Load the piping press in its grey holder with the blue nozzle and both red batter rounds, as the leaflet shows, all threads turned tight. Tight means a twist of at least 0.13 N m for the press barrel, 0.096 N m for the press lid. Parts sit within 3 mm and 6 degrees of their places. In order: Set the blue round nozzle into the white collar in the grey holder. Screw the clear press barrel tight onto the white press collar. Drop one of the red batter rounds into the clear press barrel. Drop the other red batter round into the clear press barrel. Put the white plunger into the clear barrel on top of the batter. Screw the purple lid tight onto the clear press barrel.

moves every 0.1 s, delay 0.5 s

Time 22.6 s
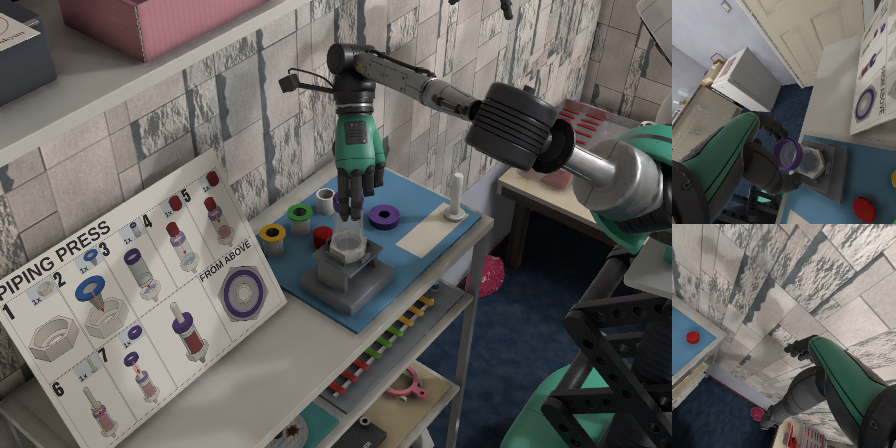C541 R575684619500600500418501558096t515488623i521606624m504606625r487607622l472604602e663671643 L512714511500600500493500600060t515491624i523416626m507416626r490459566l479461560e564654473

L500500500501533500500t500497500m500502499r500500499l500500499
L500500500501548500500t500491499i500501499m500504498r500500497l501500497
L501500500500555501500t500488498i500504499m500506498
L501500500500557501500r500500497l501499497
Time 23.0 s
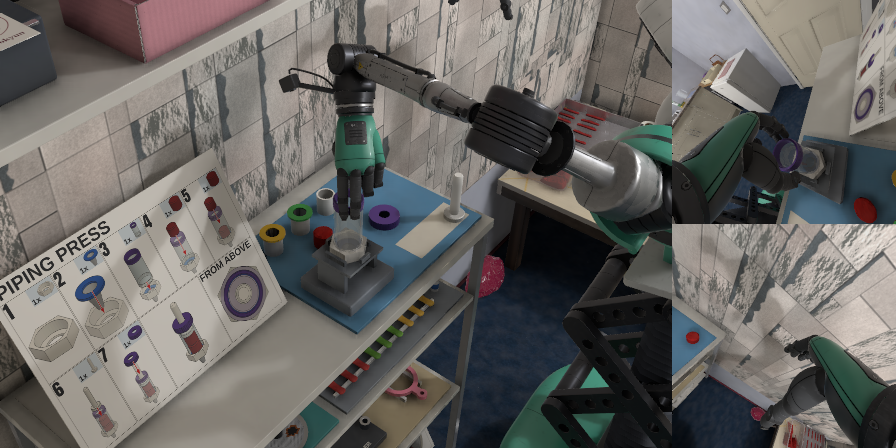C541 R575684619500600499418501558096t515488623i521606624m504606625r487607622l472604602e663672643 L512714511500600500498500600047t515484625i523422626m507423626r490459566l479461560e564655471

L501500500501557501500t500488498i500507499m499509498r500500497l501499497
L501500500501557500500r500500497
L501501501500557500500r500500497l500500498
L501501501500557501500t499487498r500500497l500500498
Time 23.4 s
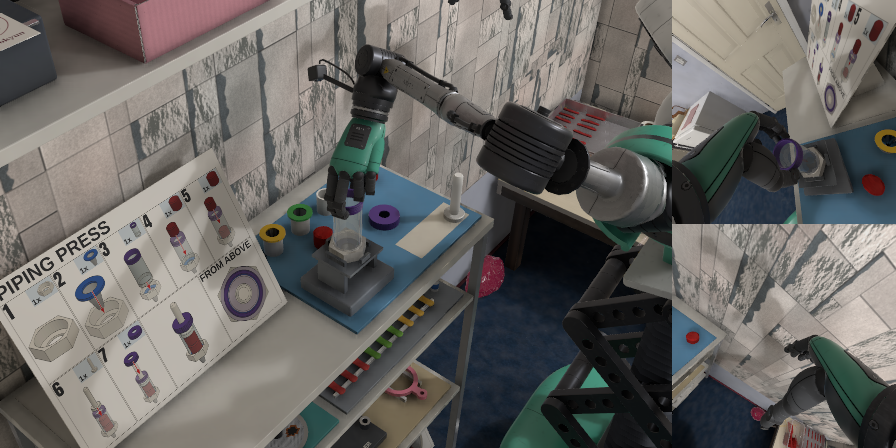C541 R575684619500600499418501558096t515488623i521606624m504606625r487607622l472604602e663672643 L512715511500600500556500583045t516483624i524423625m507423625r490459564l479461557e569656458

L501501501501557501500
L501501501500557500500r500499497l500499498e501565495
L500502500500557500500e502535499
L501502500500557500500
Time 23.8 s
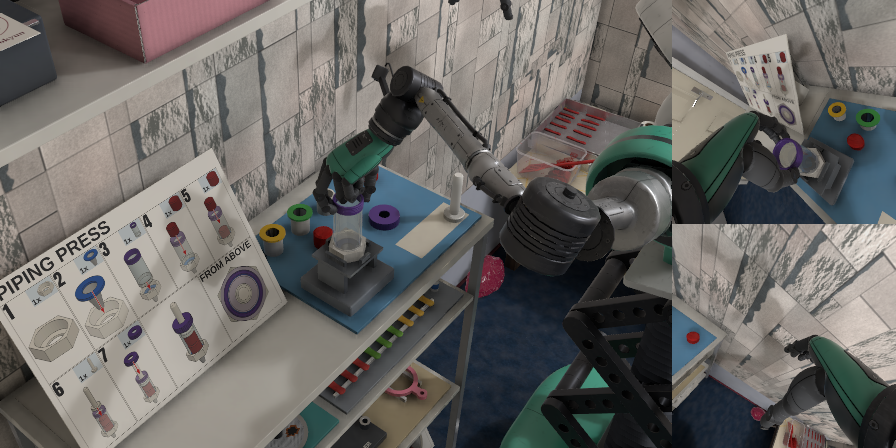C541 R575684619500600499418501558096t515488623i521606624m504606625r487607622l472604602e663672643 L512715510501600500599499514044t516483624i524424625m506424625r490459560l479460554e574675437

L501502500500555500500m501508499r499499499l500499499
L501502499500553500500
L500502497501552500500
L499501497501552500500
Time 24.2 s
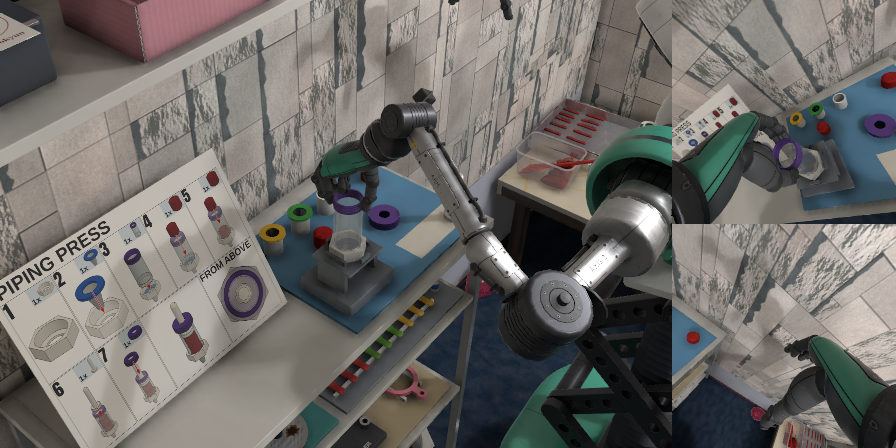C541 R575684619500600500418500558096t515488623i521606624m504606625r487607622l472604602e663671643 L512715511500600500577500436044t515483624i524424625m506424625r490459557l479459552e575701432

L500501501501538500500
L500501502501518499500
Lt502487498i499505500r500499499
hold
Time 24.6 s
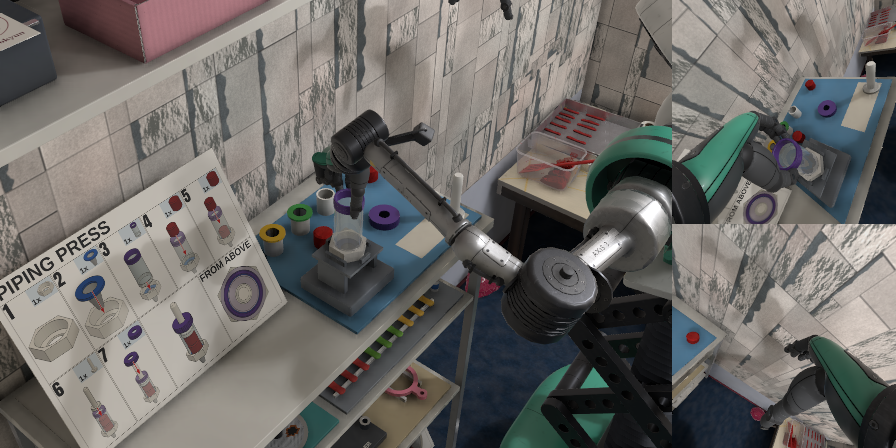C541 R575684619500600500418500558096t515488623i521606624m504606625r487607622l472604602e663672643 L513715510500600499509499400044t514483624i524425625m507424625r490458556l478458551e575683434

hold
L501501501
Lt502488498i499504499m500506498
Lt501494499i500502499m500503499
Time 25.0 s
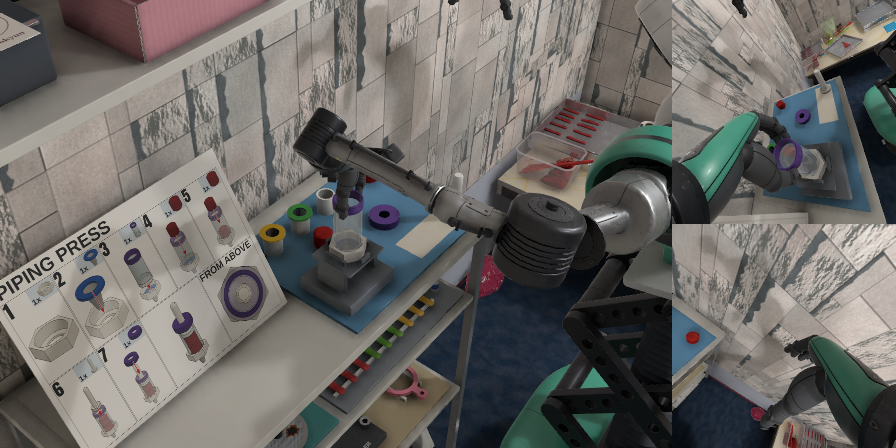C541 R575684619500600500418501558096t515488623i521606624m504606625r487607622l472604602e663672643 L512715511500600501474500403044t515483624i524425625m507424626r490458556l478458551e571674441

L501501500500499500500t499500500i500499500m500499500
L501501500500494500500t500501500i500499500
L500501500500487500500t500501500i500498500m500498500
L500501500499473500500t500502500i500497500m500497500
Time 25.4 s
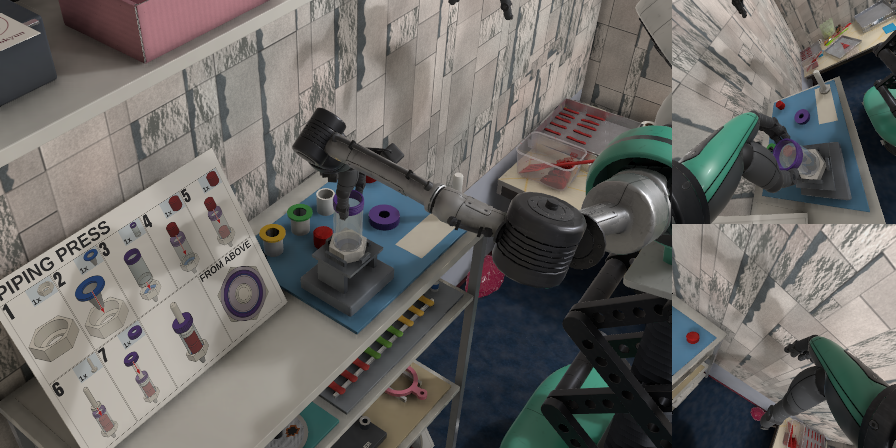C541 R575684619500600500418501558096t515488623i521606624m504606625r487607622l472604602e663672643 L512715511500600500474500403044t515484624i524425625m507424626r490457556l478458551e571674441

L501500500499459499500t500503500i500496500m500496500
L502499502500452500500t501506500i500493500m500494500r500502504l500500503e505568482
L501499503500449500500t501504500i500495500r500501504l500501503
L498499501500446500500r500502507l501502506
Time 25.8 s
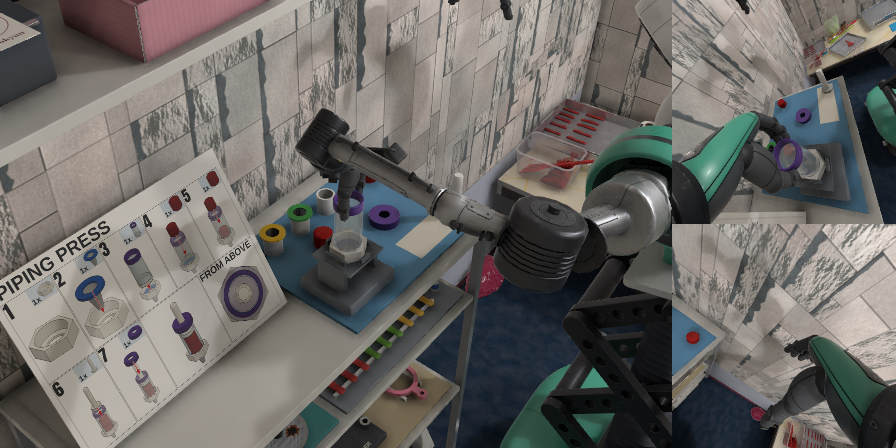C541 R575684619500600499418501558096t515488623i521606624m504606625r487607622l472604602e663672643 L512715511500600500483500401048t514486624i524423625m507423626r490457556l478458551e572676439

L498499500499445500500l500501503
L500498500499443500500r500500504l500500503
L500498499499443500500r500500502l500500502
L500499498499443500500t500499500r500500502
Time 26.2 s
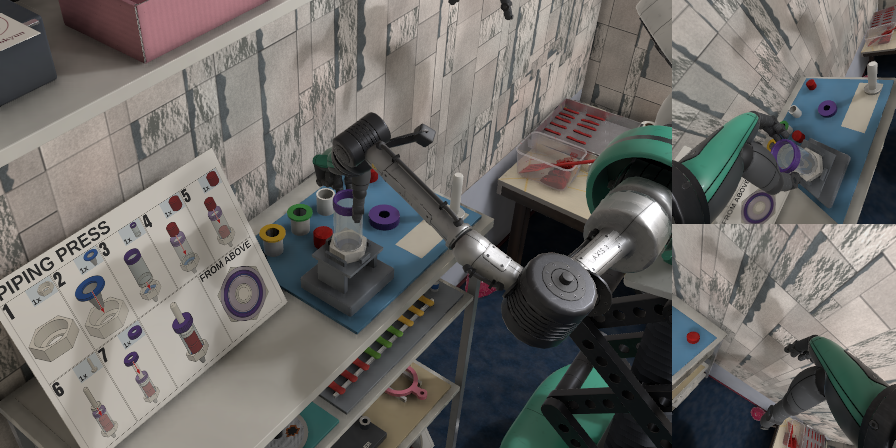C541 R575684619500600500418501558096t515488623i521606624m504606625r487607622l472604602e663671643 L513715511501600500547500412059t515491624i524417625m507417626r490459559l478459553e575699432

L500499498499442500500
L500499500499442500500r500500501l500500501
L499499501500443500500r500500501
L499499501500443500500
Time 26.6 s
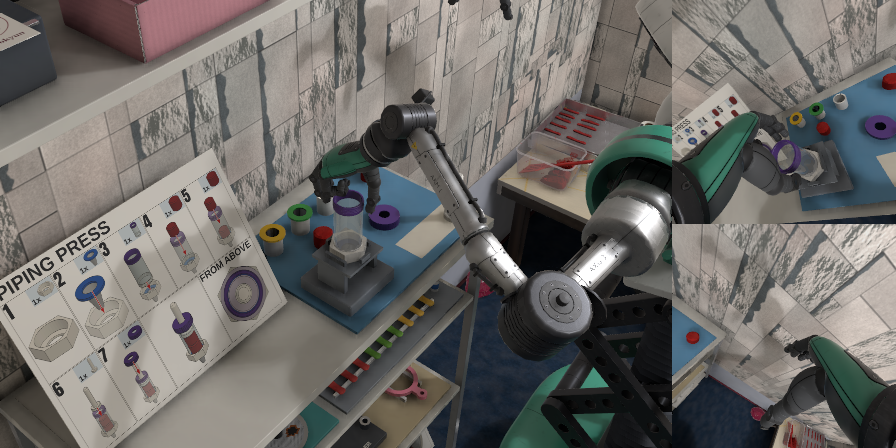C541 R575684619500600500418501558096t515488623i521606624m504606625r487607622l472604602e663672643 L512715511500600501597500474060t515491624i524416625m507416625r490459564l478460557e575692432

L499499500500443499500l501501501
L500499500500443499500
L500499500500444500500
L500499500499452500500
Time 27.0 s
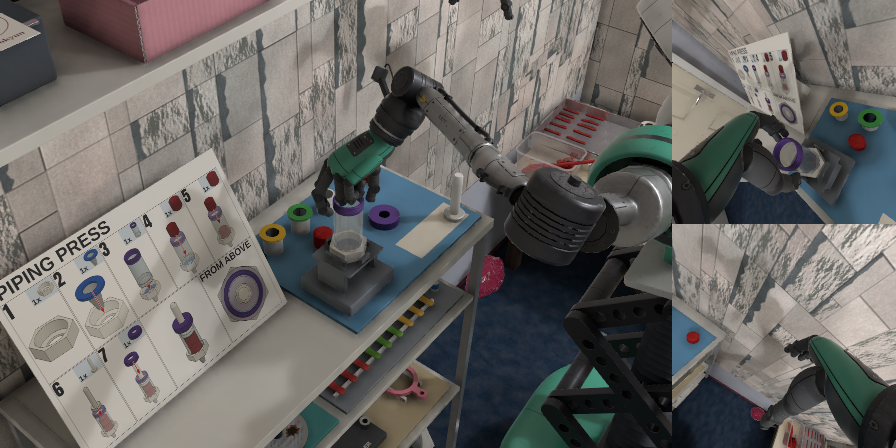C541 R575684619500600500418501558096t515488623i521606624m504606625r487607622l472604602e663672643 L512715510500600500584500554059t515490624i524416625m507416625r490460566l478460559e573660448

L499499499500473499500
hold
hold
L501500499
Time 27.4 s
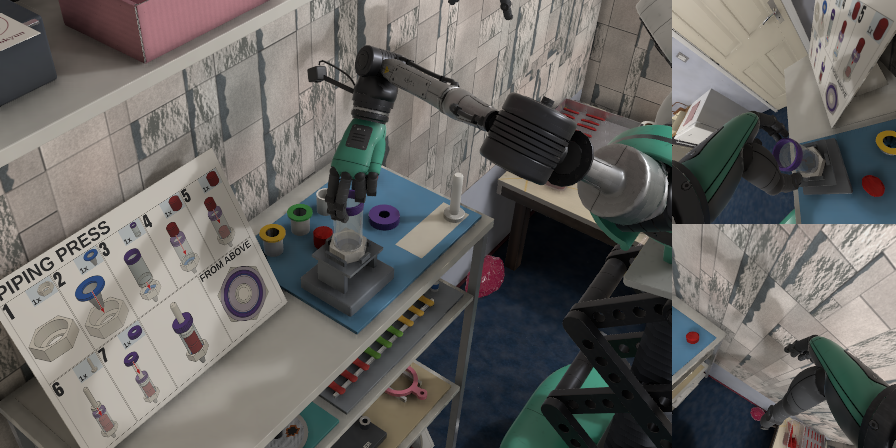C541 R575684619500600500418501558096t515488623i521606624m504606625r487607622l472604602e663672643 L512715511500600500516500599059t515490624i524416625m507416625r490460566l479461560e567652469

hold
hold
Lt500495500i500505500m499505500
L500499499500502500500t500489500i500510500m499510500
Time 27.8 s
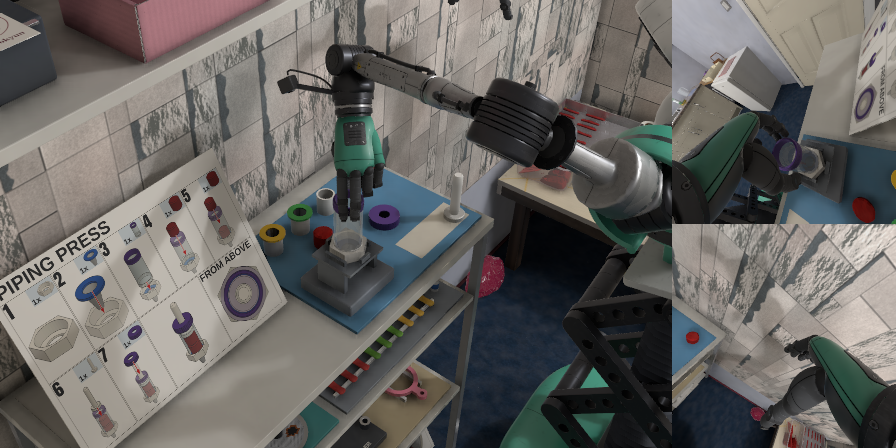C541 R575684619500600500418501558096t515488623i521606624m504606625r487607622l472604602e663672643 L512715511500600500492500600059t515490624i524416625m507416625r490460566l479461560e565653474

L500499499500508500500t500488500i500512500m500512500
L500500500500517501500t500496500i500502500m500502499r500500499l500500499
L501500500500533501500t500492499i499501500m500501499r500500497l500500498
L501500500500548500500t501487498i499503499m500503498l501500497e511505462
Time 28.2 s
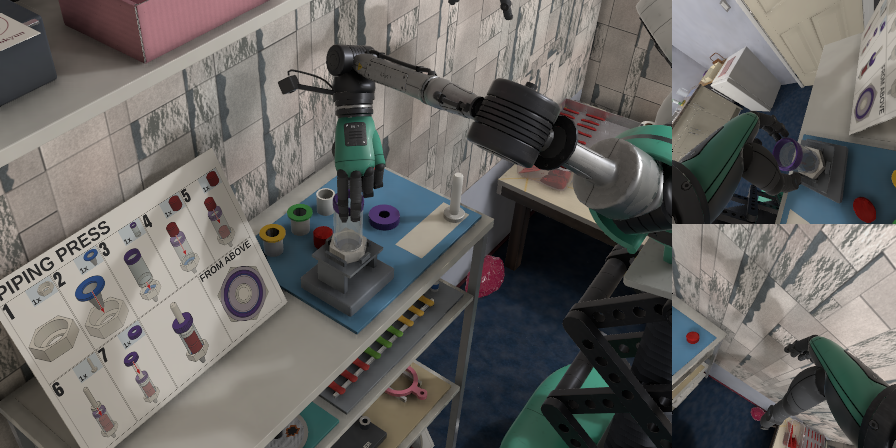C541 R575684619500600499418501558096t515488623i521606624m504606625r487607622l472604602e663672643 L512715511500600500493500600057t515489624i524417625m507417626r490460566l479461560e565653474

L501500500500555500500t500489498r500500497
L501500500501557501500t500488498i500508499m500508498r500500497l501499497
L501500500501557501500r500500497
L501501500500557501500r500500497l500500498
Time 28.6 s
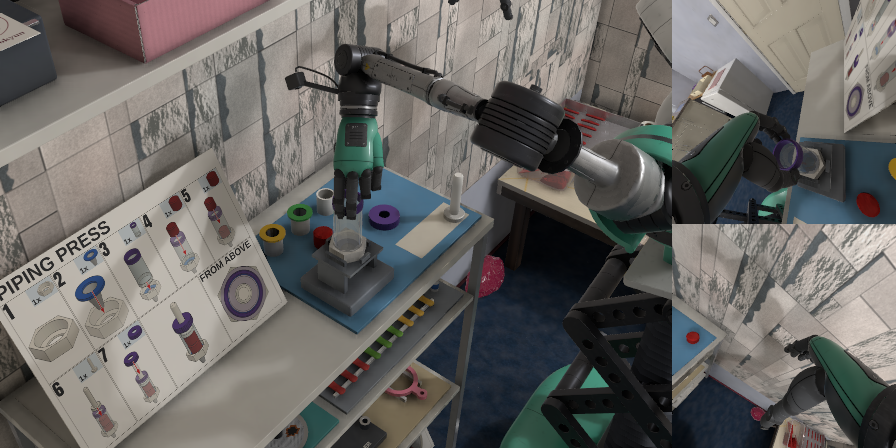C541 R575684619500600499418501558096t515488623i521606624m504606625r487607622l472604602e663672643 L512715511500600500519500598046t515483624i524423625m506422625r490460565l479461559e567652468

L501501500500557500500m500507499r500500497l500500498
L501501501500557500500
L501501501500557500500t500487498i499506499m500506499r500499497l500499498
L500502501500557501500e499578496
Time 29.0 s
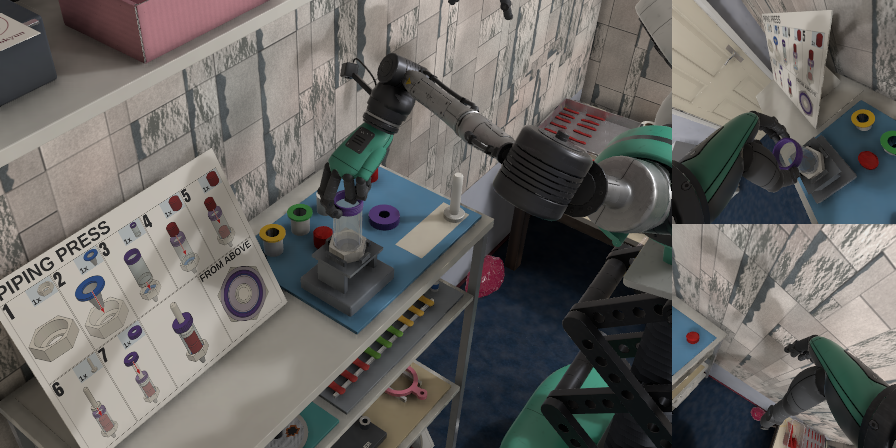C541 R575684619500600499418501558096t515488623i521606624m504606625r487607622l472604602e663672643 L512715511500600500585500553044t516482624i524424625m506423625r490460561l479460555e573661447

L500502501500557500500
L501503500500556500500r500499499l500499499
L501502501501552500500
L500503498501547499500e501449498
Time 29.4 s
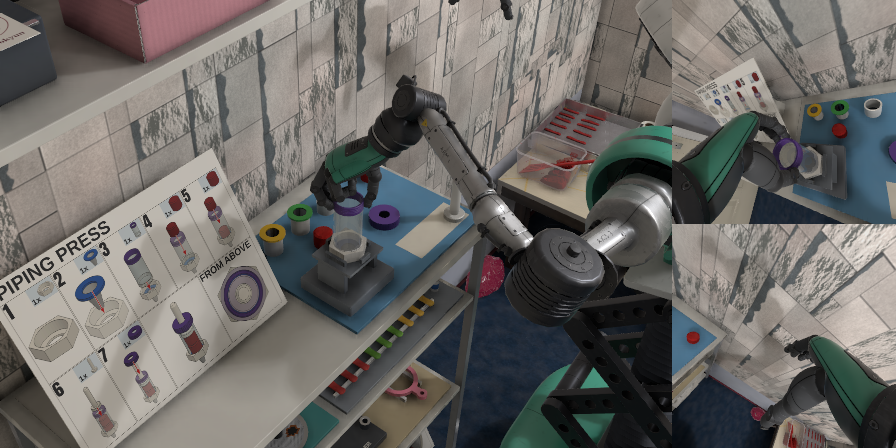C541 R575684619500600499418501558096t515488623i521606624m504606625r487607622l472604602e663672643 L512715510500600500596500473044t515482624i524424625m506423625r490460558l479460553e575693432

L499503496500545499500r499499499e501431505
L499502497500547500500e492437520
L500501501501544500500
L500501502501527499500
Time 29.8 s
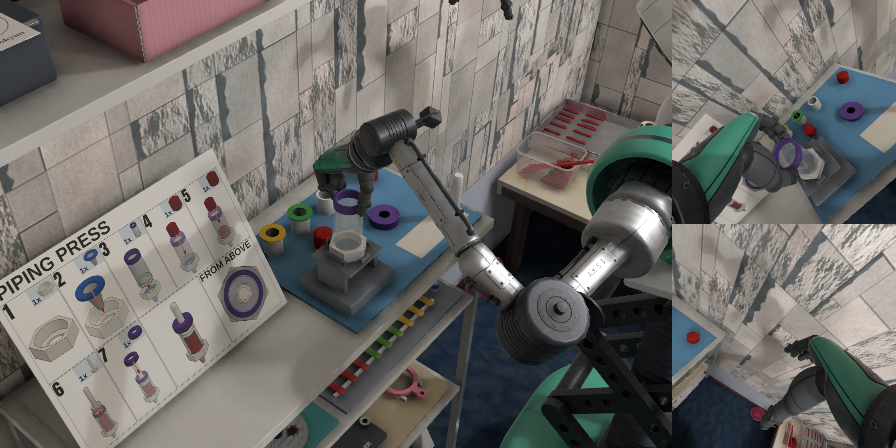C541 R575684619500600500418500558096t515488623i521606624m504606625r487607622l472604602e663672643 L513715511499600500547500412044t514483624i524424625m506423625r490459557l478459551e575700433

hold
hold
hold
hold
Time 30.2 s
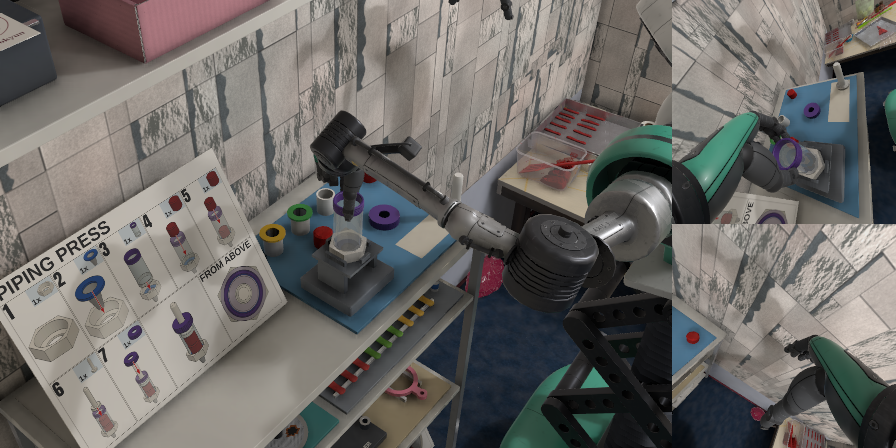C541 R575684619500600500418500558096t515488623i521606624m504606625r487607622l472604602e663671643 L512715510499600499483499402044t515482624i524424625m506423625r490458556l478459551e572675439

Lt501488499r500499500
L501501501500498499500t501495500i500502500m500502500
L501501501500492499500t500500499i500499500m500499500r500501500
L501501501499484499500t500501500r500501500
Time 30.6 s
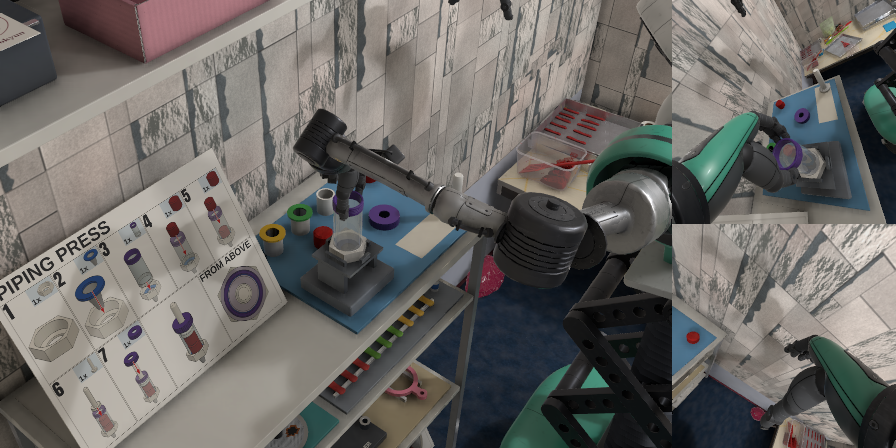C541 R575684619500600500418501558096t515488623i521606624m504606625r487607622l472604602e663671643 L512715510499600500475500403044t515483624i524424625m506423625r490458556l478459551e571674441

L501501500499470499500t500501500i500498500m500498500
L501501500499459499500t500501500i500497500m500497500
L501500502500453499500t500503500i500496500m500496500e503573487
L500499503500450500500t500505500i500494500m500495500r500500503l500501501
L499499501500447500500r500501504l501502505
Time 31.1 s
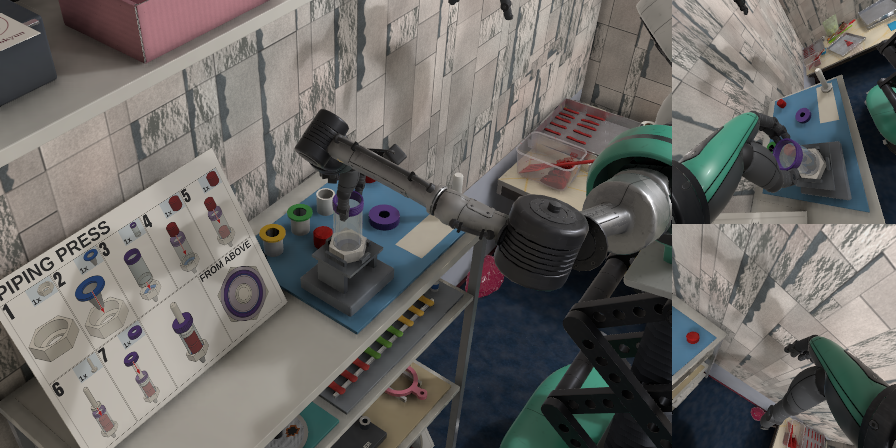C541 R575684619500600500418501558096t515488623i521606624m504606625r487607622l472604602e663671643 L512715511499600500482500402047t515484624i524424625m506423625r490458556l478459551e573676438

L499498499499444500500r500501507l500501504
L500498499499443500500l500501503
L501498499499443500500r500500504l500500502
L500499498499442499500r500500502e502407510
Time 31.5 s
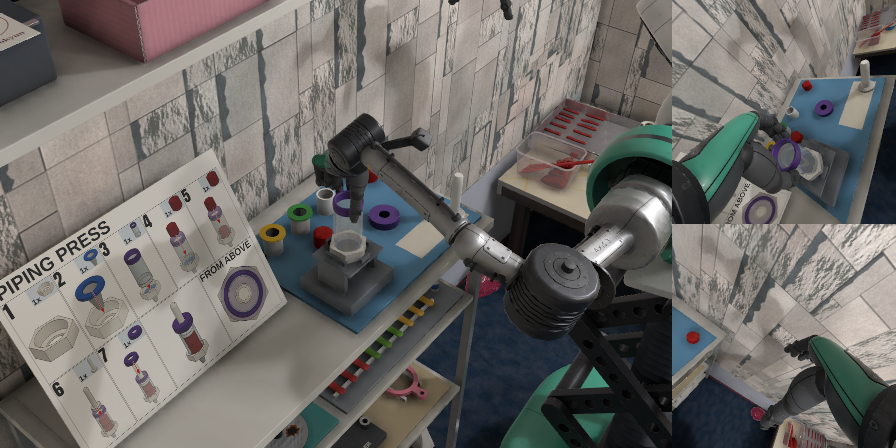C541 R575684619500600500418501558096t515488623i521606624m504606625r487607622l472604602e663672643 L513716511501600500540500409053t514487624i524420625m506419625r490458556l478459551e575702433

L499499498499442499500r500500502l501500502
L499500501499443500500
L499499501500443500500l500500502
L499499500500443500500
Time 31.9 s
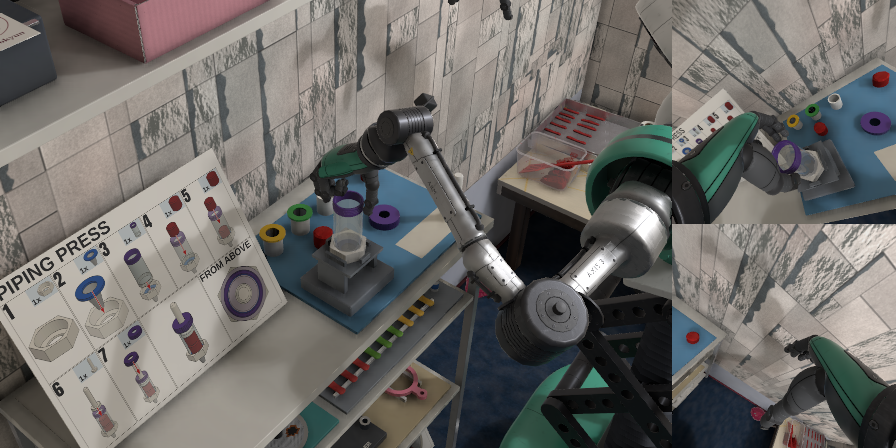C541 R575684619500600500418501558096t515488623i521606624m504606625r487607622l472604602e663672643 L512715511500600501594500466059t514490624i524416625m506416625r490460563l478461556e575692432

L500498500500443500500l500500501
L500498500500443500500
L500499500500443499500
L499499500500454499500
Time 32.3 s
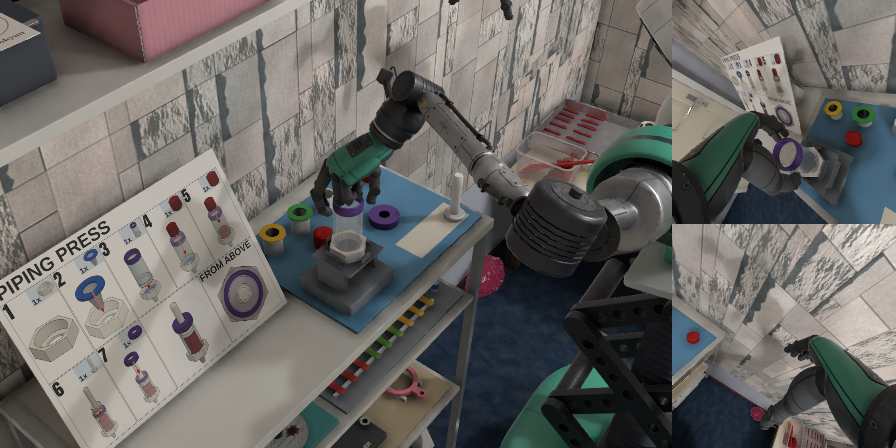C541 R575684619500600500418501558096t515488623i521606624m504606625r487607622l472604602e663672643 L512716510500600500588500547059t514490624i524416625m506416625r490460566l479461558e573659448

L499499499500476499500
L500499498500493500500
hold
hold
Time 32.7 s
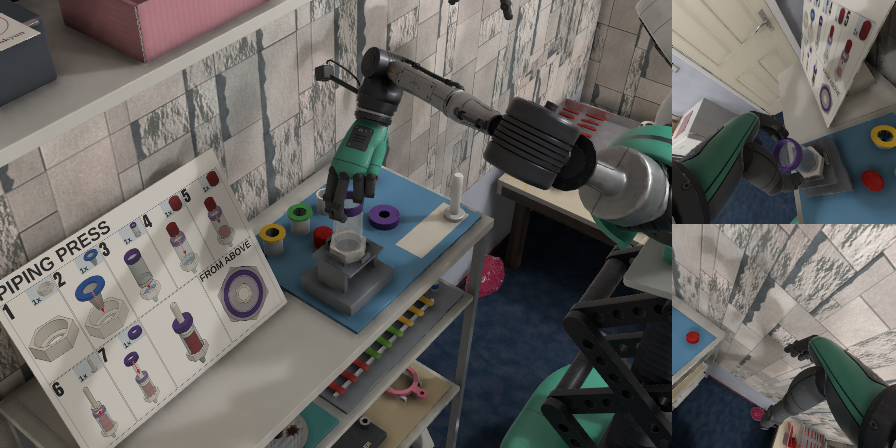C541 R575684619500600500418501558096t515488623i521606624m504606625r487607622l472604602e663672643 L512715511499600500524500597059t514490624i524416625m506416625r490460566l478461559e567652469

L500500500
hold
Lt501494500i500506500m500505500
L500500499t501489500i500511500m500511500
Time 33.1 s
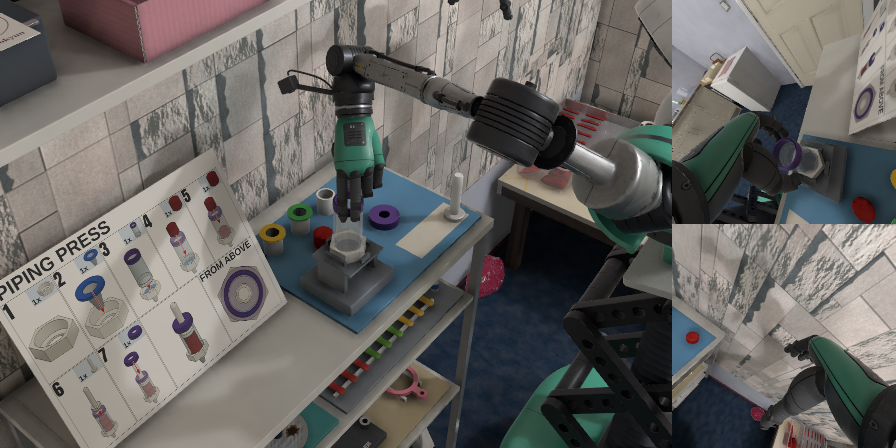C541 R575684619500600500418501558096t515488623i521606624m504606625r487607622l472604602e663672643 L512715511500600500492500600059t514490624i524416625m506416625r490460566l478461559e565653474

L500500499500504500500t500488500i500512500m500512500
L500500499500511500500t500497500i499501500m500501500
L500500500500522500500t500492499i499500500m500500499r500500498l501500498
L501500500500537500500t501487498i499502499m500502498r500500497
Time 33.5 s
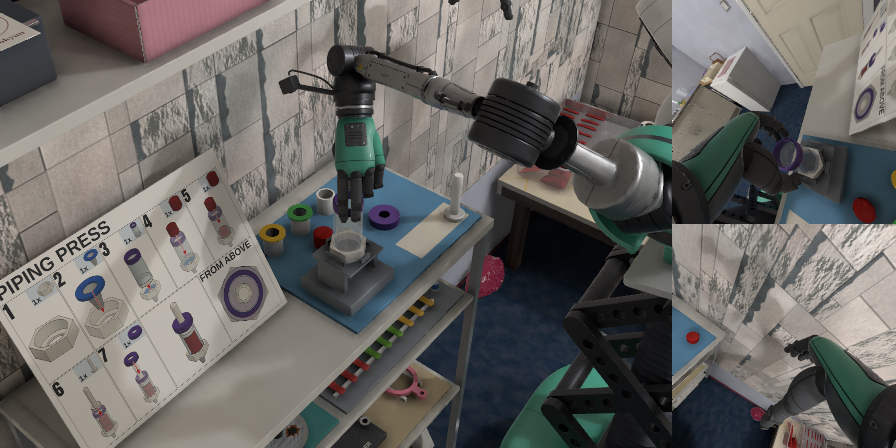C541 R575684619500600500418501558096t515488623i521606624m504606625r487607622l472604602e663672643 L512715511500600500493500600059t514490624i524416625m506416625r490460566l478461559e565653474

L501500500500549500500t500489498i500504499m500504498l501500497
L501500500500553501500t500488498i500508499m500508498r500500497
L501500500501553501500r500500497l501500498
L501500500501552500500m500507499l500500498
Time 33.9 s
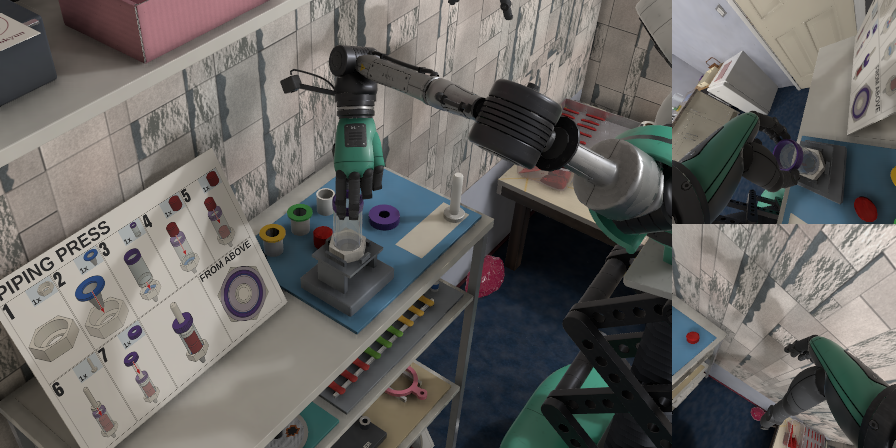C541 R575684619500600499418501558096t515488623i521606624m504606625r487607622l472604602e663672643 L512715511500600500504500600046t515484625i524424625m506423626r490460566l478461559e566652471

L500500500500552500500i499506499r500500497l500500498
L500501500500553501500e507563454
L501501501501553501500t500487498r500499497l500499498
L501501501501553500500
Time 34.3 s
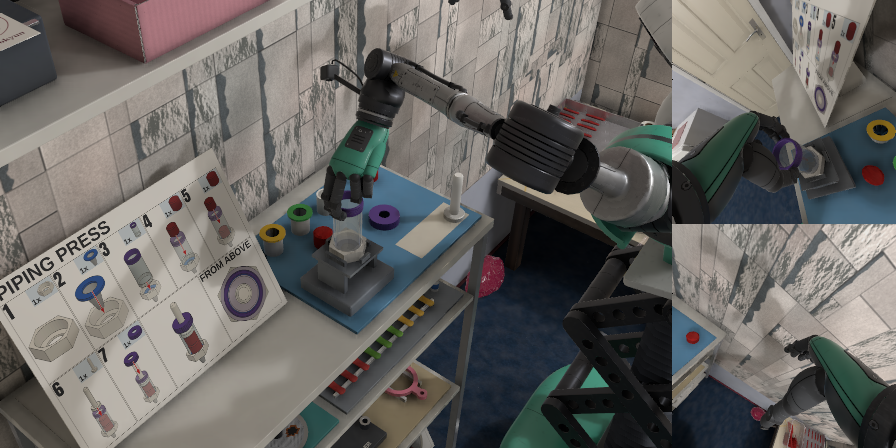C541 R575684619500600499418501558096t515488623i521606624m504606625r487607622l472604602e663672643 L512715511500600500567500574044t516482624i524423625m506423625r490460562l479461556e572656453

L501501501500553500500
L501502501500553501500r500499498l500499499e499557503
R500500501 L501502501500553501500
L501502501500554500500
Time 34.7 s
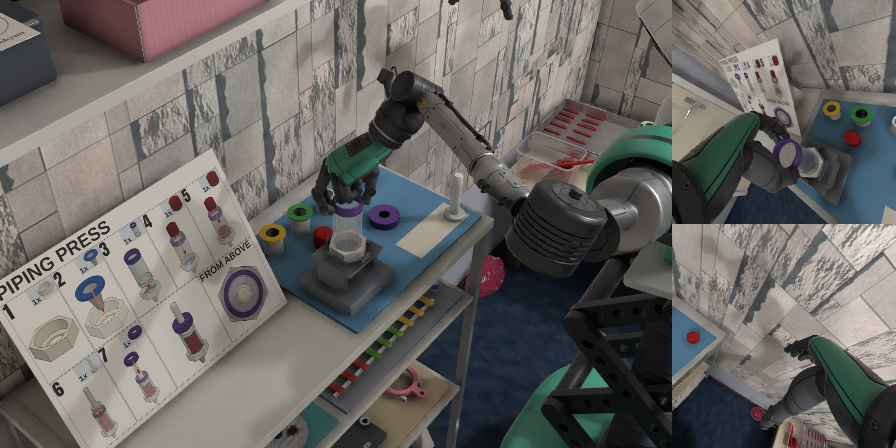C541 R575684619500600499418501558096t515488623i521606624m504606625r487607622l472604602e663671643 L512715510500600500600500506044t515482624i524424625m506423625r490460559l479461554e576681434

L501502500500550500500r499498499l500499499
L499502498500541500500e504436498
L499502498501534500500
L500501501501529500500
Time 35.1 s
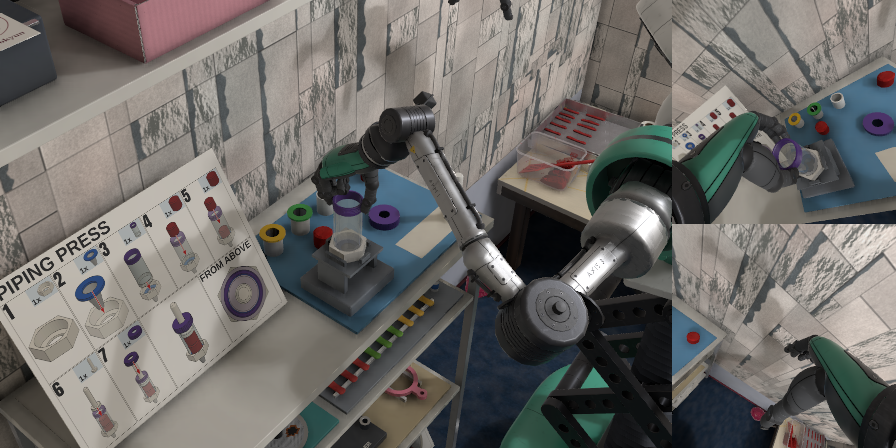C541 R575684619500600500418501558096t515488623i521606624m504606625r487607622l472604602e663672643 L512715511500600500576500435044t515482624i524424625m506423625r490458557l478459552e575705433

L500501501501518500500t496487498
hold
Lt492487498m501505499
L501501500
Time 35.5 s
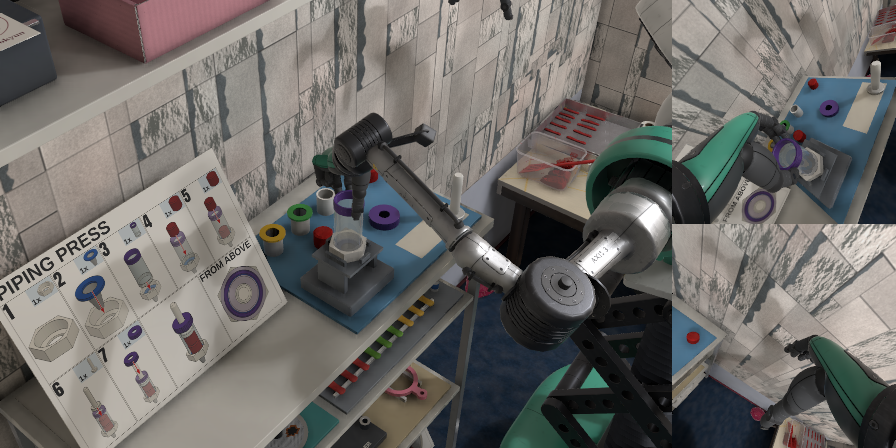C541 R575684619500600500418501558096t515488623i521606624m504606625r487607622l472604602e663671643 L512716510500600499519499402044t517483624i524424625m506424625r490457556l478458551e575683433

hold
Lt491487498
Lt494491499i500504500m501504499
Lt498497500i500501500m500501500
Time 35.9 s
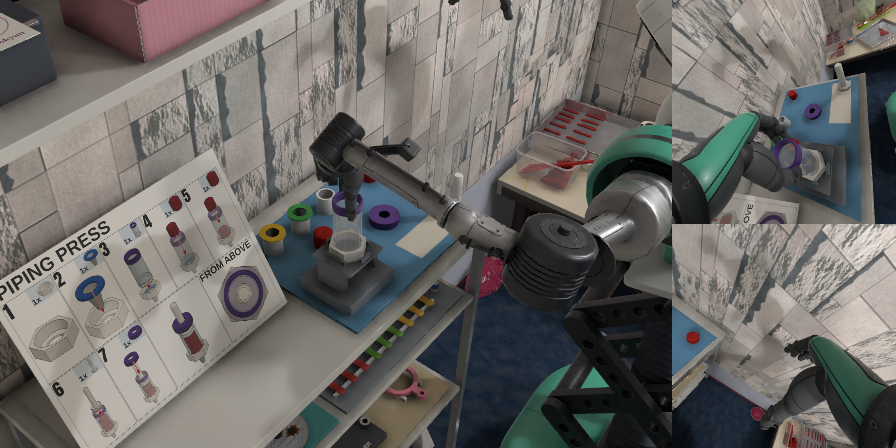C541 R575684619500600500418501558096t515488623i521606624m504606625r487607622l472604602e663672643 L512716511499600500498500400043t520483624i524425625m505424625r490457556l478458551e574679436

L501501501500500499500t501500500i500499500m500499500
Lt500501500i500498500m500498500
L500499500499500500500t500501500i500498500m500498500
L500490502499499500500t499502500i500497500m500497500
L501480506500498500500t499506500i500494500m500494500r500501502l500501501
L503476516500497500500t497511500i500489500m501489500r500502504l500501503
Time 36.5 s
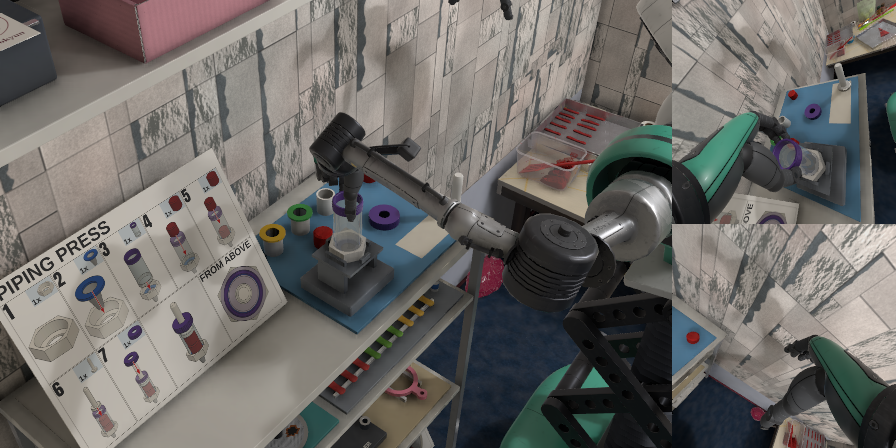C541 R575684619500600500418501558096t515488623i521606624m504606625r487607622l472604602e663672643 L512716511500600500499500400045t520484624i524424625m505423625r490457556l478458551e574679436

L505479527500496500500t497510500i500490500r501504505l500501504
L507490540500495500500t497506500m501494500r500501506l501502506
L508503548500494500500t498502500r500500504
L508514552500494500500i500499500r500499503l501500502
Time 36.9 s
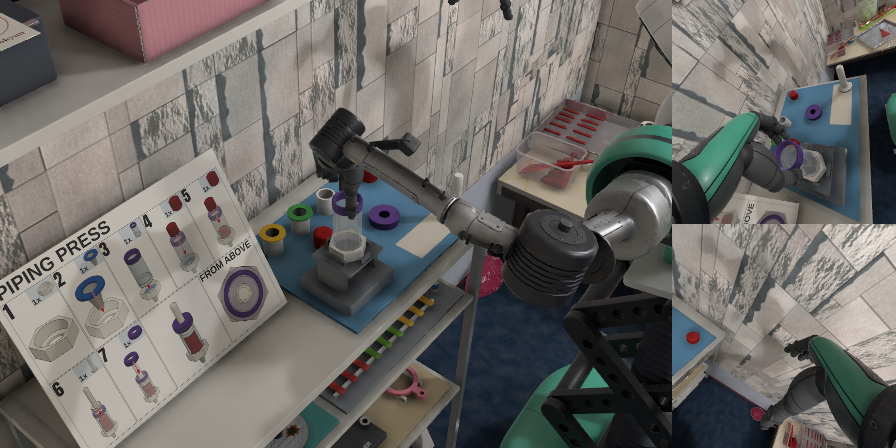C541 R575684619500600500418501558096t515488623i521606624m504606625r487607622l472604602e663672643 L512712512500600500500500400053t519487625i524420625m505419625r490457556l478458551e574676437

L508519551501494501500t499500500r500500502l500500502
L508523549501494501500r500500502
L508525547501494500500e491485532
L508528547501494500500r500500501e489491533
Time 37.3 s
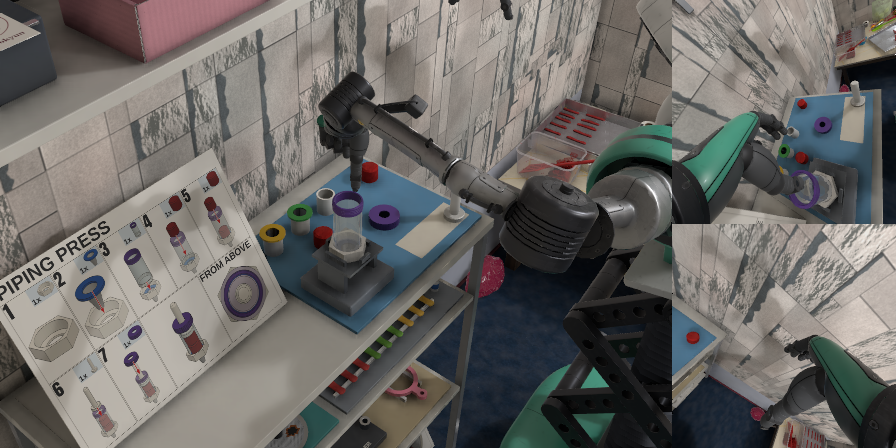C541 R575684619500600500418501558096t515488623i521606624m504606625r487607622l472604602e663672643 L515707527501600499507499400072t516497625i524410625m506410625r490459563l478461557e572666444

L507530546501494501500l501500501e486498533
L507531545501494501500e484505532
L507531544501494501500e484510532
L506533543501494501500e484514534
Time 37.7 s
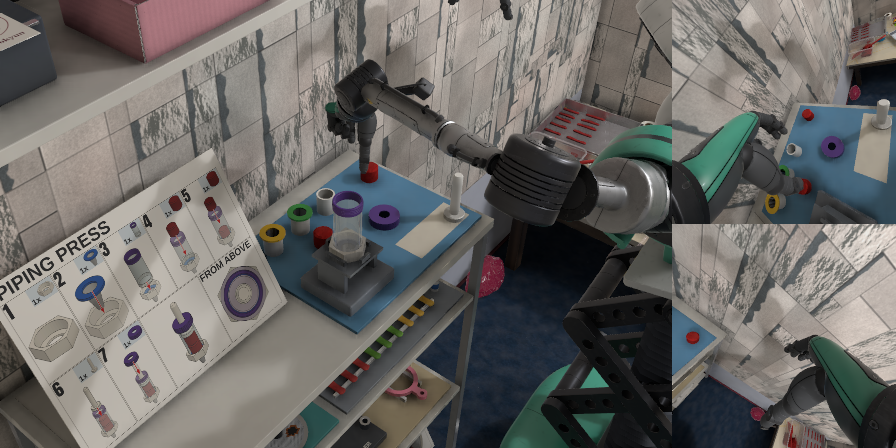C541 R575684619500600500418501558096t515488623i521606624m504606625r487607622l472604602e663672643 L518717548501600499515499401072t515497625i524410625m506410625r490459565l478461559e568658457

L505534541501494501500e486515535
L505532536501495501500e488517530
L505529528501496500500e491516524
L503522518501497500500e494512518
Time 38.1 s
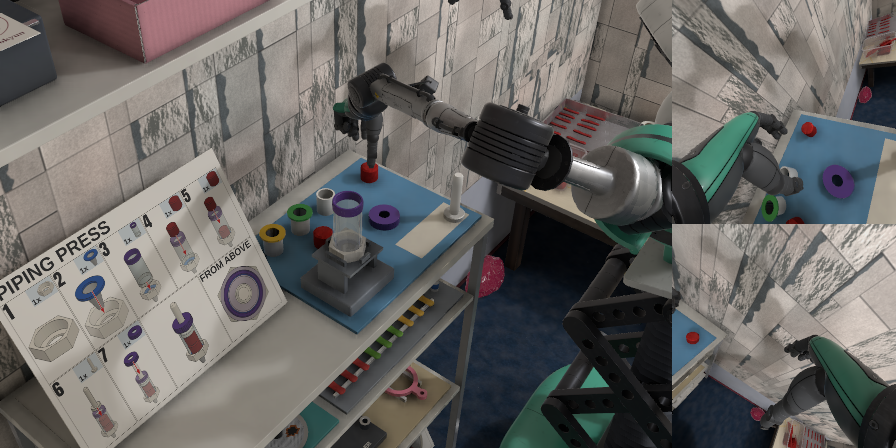C541 R575684619500600500418501558096t515488623i521606624m504606625r487607622l472604602e663672643 L521730568500600499523499403072t515497625i524410625m506410625r490459566l479461560e561659472

L501515510501497501500e497507510
L500507504
hold
hold
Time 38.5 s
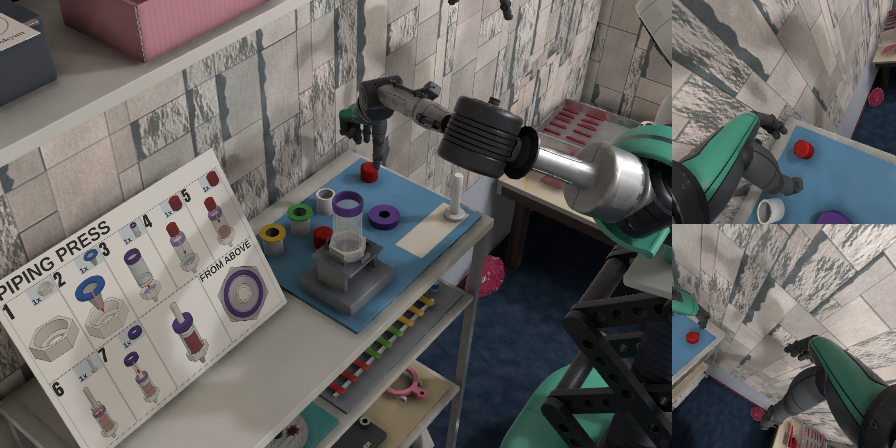C541 R575684619500600500418501558096t515488623i521606624m504606625r487607622l472604602e663672643 L524744583501600499530499405072t515497625i524410625m506410625r490459566l479461560e556666485

hold
hold
L500505499t500497500i500504500m500503500
L500510499t500492500i500510500m500509500
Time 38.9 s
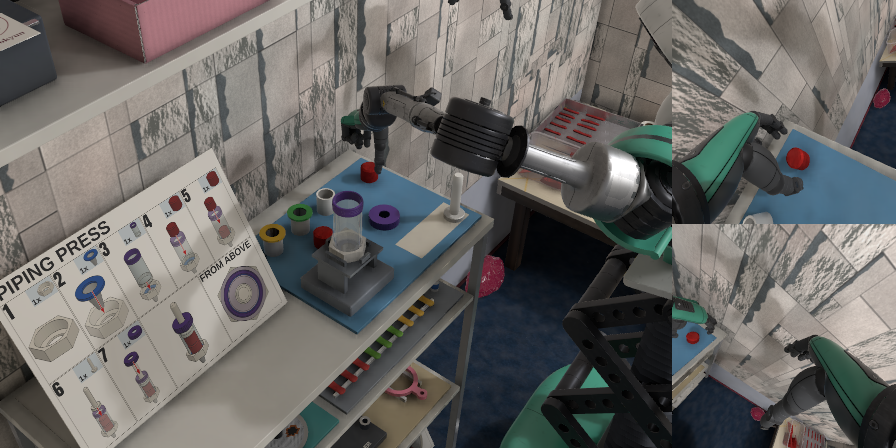C541 R575684619500600500418501558096t515488623i521606624m504606625r487607622l472604602e663672643 L524748586500600500532500405072t515497625i524410625m506410625r490459566l479461560e555668488

L500515499t500489500i500513500m500512500
L500515500t500489500i500512500m500512500
L500512500t500490500i500512500m500512500
L500508499t500491500i500505500m500505500
L500504499t500492500i500505500m500505500
Lt500499500i500502500l500500499
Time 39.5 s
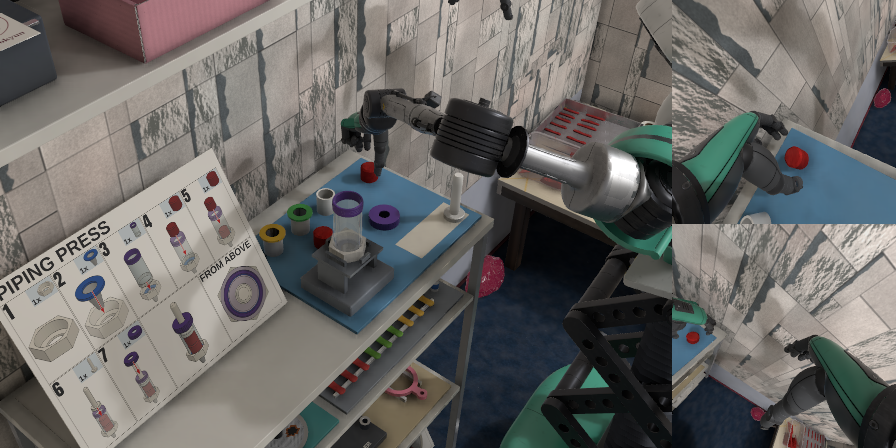C541 R575684619500600500418501558096t515488623i521606624m504606625r487607622l472604602e663672643 L524750586500600500532500405061t515492625i524417625m506416625r490459566l479461560e554669489

Lt500495499i500505500m500506499r500500498l500500498
Lt500490498i499508499m500508498r500500497l500500497
Lm500508498r500500497
Li499506499r500500497l501500497
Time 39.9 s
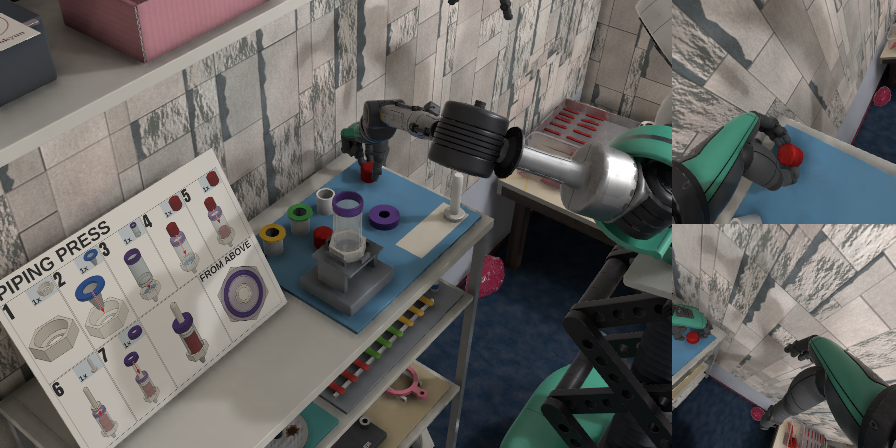C541 R575684619500600500418501558096t515488623i521606624m504606625r487607622l472604602e663672643 L524755586500600500532500405036t515479625i524429625m506428625r490459566l479461560e554671489

Lt500496499i500504499r500500497
L500498500t500498500i500503500m500502500l501499498
L500490497500498500500t500499500i500502500r500499498l500499498e501497494
L499480492500494500500t500499500l500499499e503492487
